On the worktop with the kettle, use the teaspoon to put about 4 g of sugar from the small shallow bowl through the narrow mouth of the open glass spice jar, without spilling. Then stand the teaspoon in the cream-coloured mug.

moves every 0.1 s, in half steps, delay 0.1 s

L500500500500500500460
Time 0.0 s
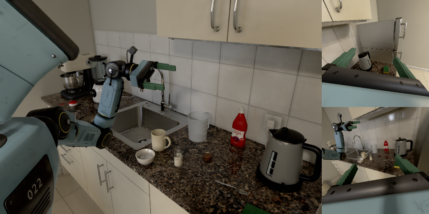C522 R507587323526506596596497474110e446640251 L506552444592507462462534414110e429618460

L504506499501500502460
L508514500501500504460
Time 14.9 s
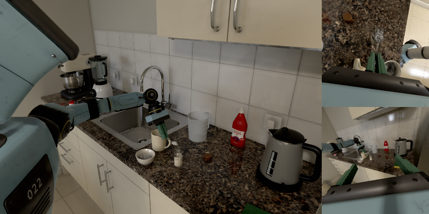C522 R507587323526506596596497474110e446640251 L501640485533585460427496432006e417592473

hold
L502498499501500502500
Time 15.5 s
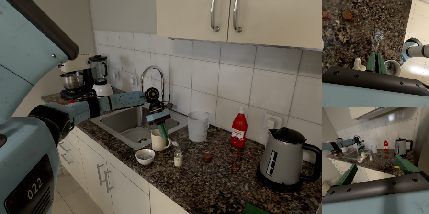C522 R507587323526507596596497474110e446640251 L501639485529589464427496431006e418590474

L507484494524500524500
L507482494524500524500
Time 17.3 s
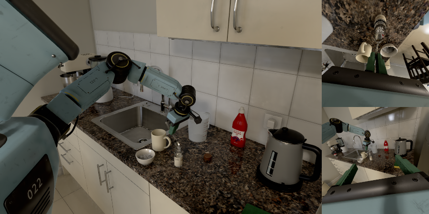C522 R507587323526507596596497474110e446640251 L507629478468591527430496429006e460545457

L510490491518500518500
L509486489518500518500
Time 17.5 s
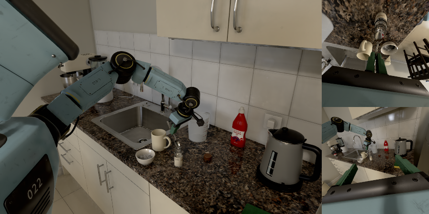C522 R507587323526507596596497474110e446640251 L508628478462587532430496428006e465544453

L506478492514500513500
L502472499509502508500
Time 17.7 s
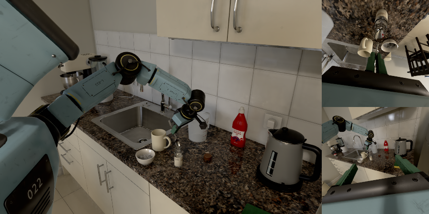C522 R507587323526507596596497474110e446640251 L509627477457583537430496428006e468544451

L495468512
L485470527499506498500
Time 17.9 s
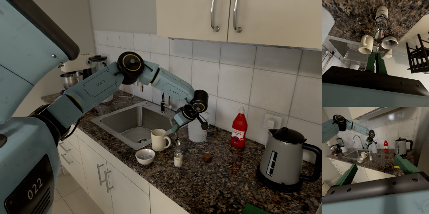C522 R507587323526506596596497474110e446640251 L509623477455580540430496429006e468542450

L473480550497512497500
L462494570494518495500
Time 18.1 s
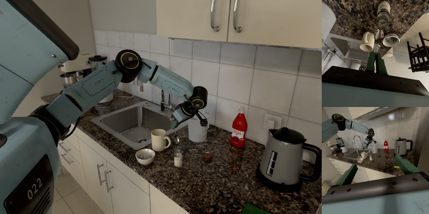C522 R507587323526506596596497474110e446640251 L508620479456580541429497430006e466541451

L458504583493522496500
L456510590493524496500
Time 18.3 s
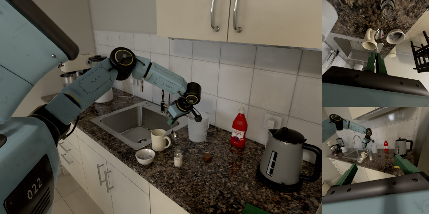C522 R507587323526506596596497474110e446640251 L503620489462583542423496437006e456541458

L454512593493524496500
L454510593493526496500
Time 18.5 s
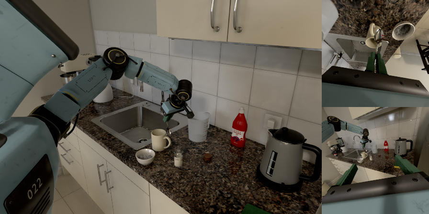C522 R507587323526506596596497474110e446640251 L500621496466584542418496442006e452542461

L456510590493526496500
L460512583494522495500
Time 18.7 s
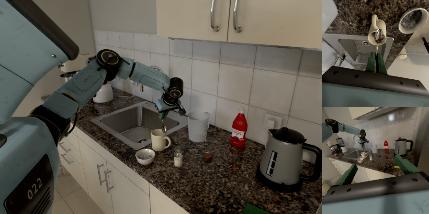C522 R507587323526506596596497474110e446640251 L494622508473587542412496453006e440546468

L469510565495518497500
L481506541498512499500
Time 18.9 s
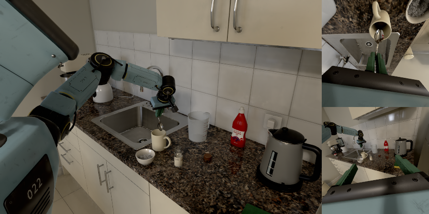C522 R507587323526506596596497474110e446640251 L490624517479588542408497460006e435549471

L491502517
hold
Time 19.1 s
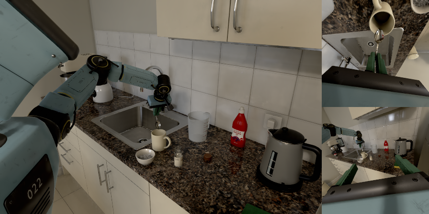C522 R507587323526506596596497474110e446640251 L488625520481589542407497464006e433550471

hold
L501510498
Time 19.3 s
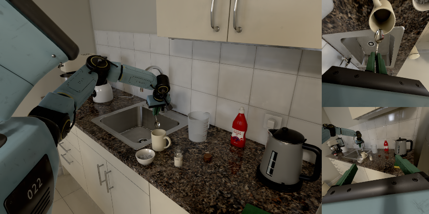C522 R507587323526506596596497474110e446640251 L488625520481589542407497464006e433550471

L503522495
L505538490
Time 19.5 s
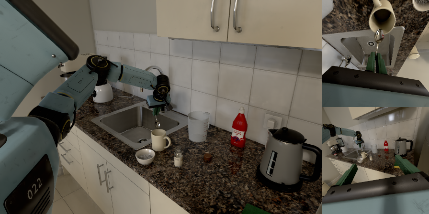C522 R507587323526506596596497474110e446640251 L488625520480589542407497464006e434550471

L506546486
L506552484
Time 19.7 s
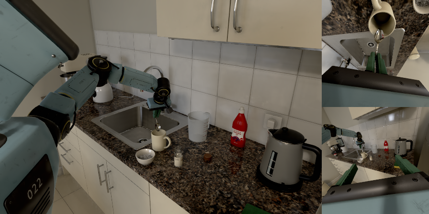C522 R507587323526506596596497474110e446640251 L489629519480589542407497464006e435551471

L506552484
L506552484
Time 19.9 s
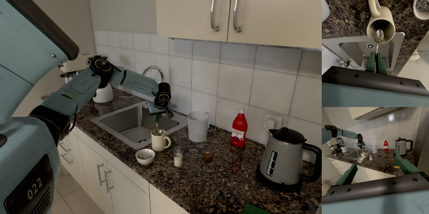C522 R507587323526507596596497474110e446640251 L489636517480588542407497463006e438554471

L506548486
L507540488
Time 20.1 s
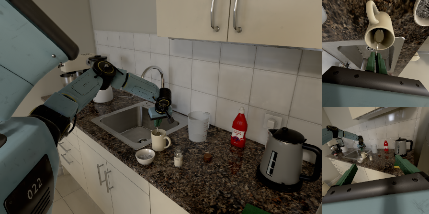C522 R507587323526507596596497474110e446640251 L489640516480588542407496463006e439555471

L505530490
L502522493
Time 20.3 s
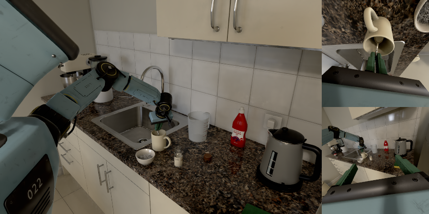C522 R507587323526507596596497474110e446640251 L490645515480588542407496463006e441556471

L503516495
L501512496
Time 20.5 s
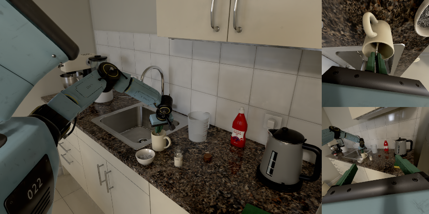C522 R507587323526507596596497474110e446640251 L490648514480589542407497463006e443557470

L501508498
hold
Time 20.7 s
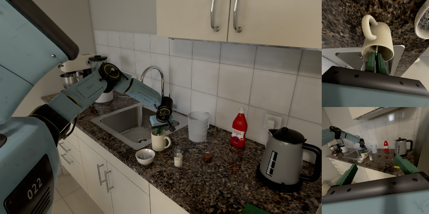C522 R507587323526507596596497474110e446640251 L490649513480589542407497463006e443557470

hold
L500500500
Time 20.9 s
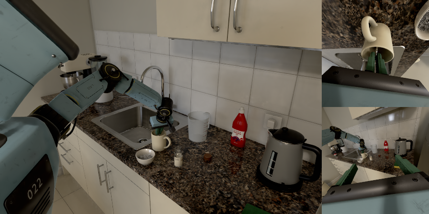C522 R507587323526506596596497474110e446640251 L490649513480589542407497463006e443557470

hold
L500500500500500500512
hold
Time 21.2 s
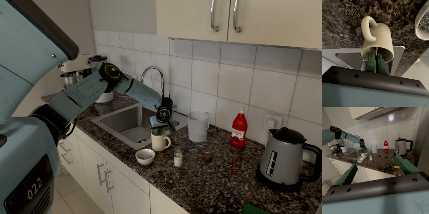C522 R507587323526506596596497474110e446640251 L490649513480589542407497463009e443557470

hold
hold
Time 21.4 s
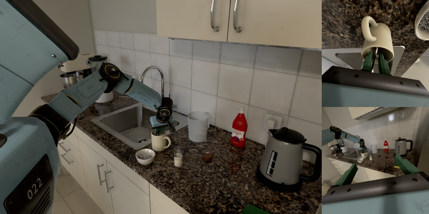C522 R507587323526506596596497474110e446640251 L490649513480589542407497463018e443557470

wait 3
L501494498
L503486495
L503476491e488494503
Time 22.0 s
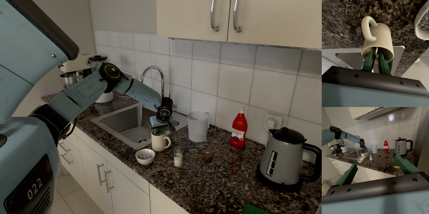C522 R507587323526506596596497474110e446640251 L490648513480589542407497463018e443557470

L504468486e487492504
L506462484498500501500
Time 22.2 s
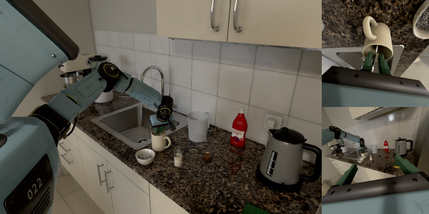C522 R507587323526506596596497474110e446640251 L491646512480589542407497463018e441556470

L506456484496500499500
L508446485491500497500
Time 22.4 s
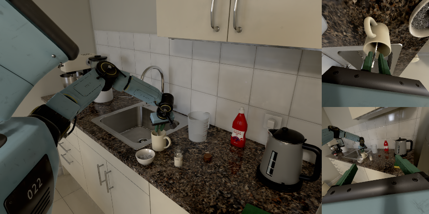C522 R507587323526506596596497474110e446640251 L492642510480589542407496463018e440555471

L506438484483500492500
L506432484476500490500
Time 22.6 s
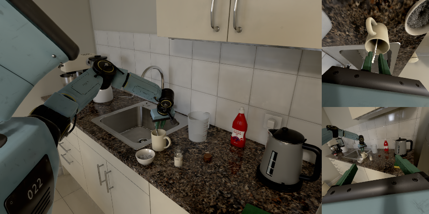C522 R507587323526506596596497474110e446640251 L493637509482590539407497464018e438553471

L506432484474500489500
L505448488479500492500
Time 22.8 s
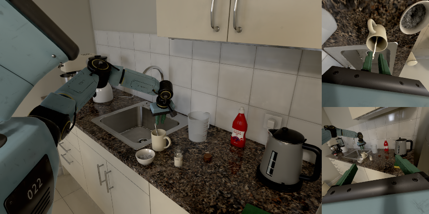C522 R507587323526506596596497474110e446640251 L494629507485594531407497464018e433552472

L504468493486500494500
L501484498493500498500
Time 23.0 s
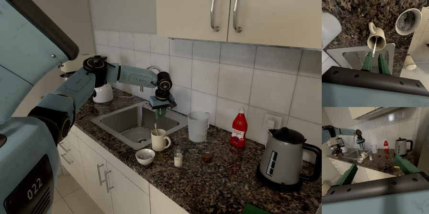C522 R507587323526506596596497474110e446640251 L495622505489597521406498465018e430552473

L500494500
hold
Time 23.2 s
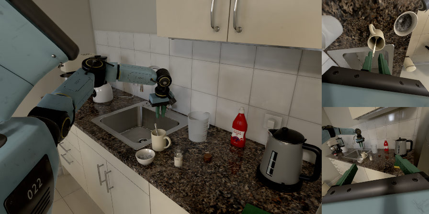C522 R507587323526506596596497474110e446640251 L495621505490598520406498465018e430552473

hold
hold
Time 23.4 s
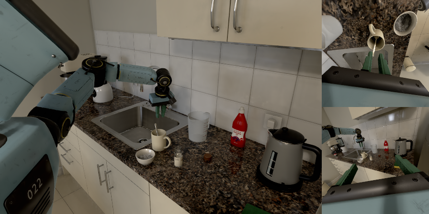C522 R507587323526506596596497474110e446640251 L495621505490598520406498465018e430552473

hold
hold
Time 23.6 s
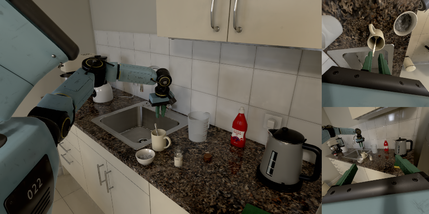C522 R507587323526506596596497474110e446640251 L495621505490598520406498465018e430552473

hold
hold
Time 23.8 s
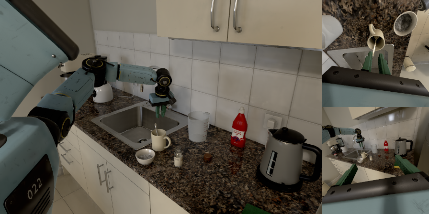C522 R507587323526506596596497474110e446640251 L495621505490598520406498465018e430552473

hold
hold
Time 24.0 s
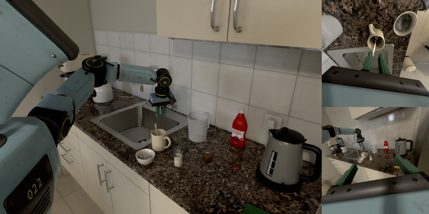C522 R507587323526506596596497474110e446640251 L495621505490598520406498465018e430552473

done
